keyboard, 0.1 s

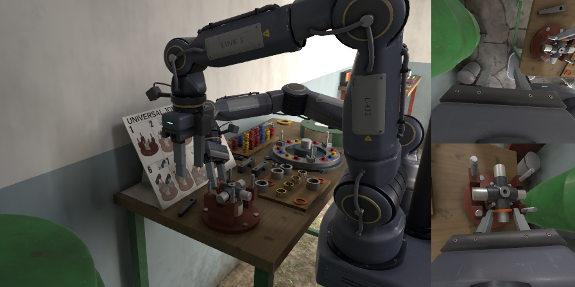R 11 434 866, 18 80 -57, -52 -41 -75, 46. L -52 277 640, 0 100 0, 57 0 82, 48. Base. Camera 1375, 0 34 94, 100 -1 0

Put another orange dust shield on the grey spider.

R> a1 r4 w2 L> d1 f1 w2
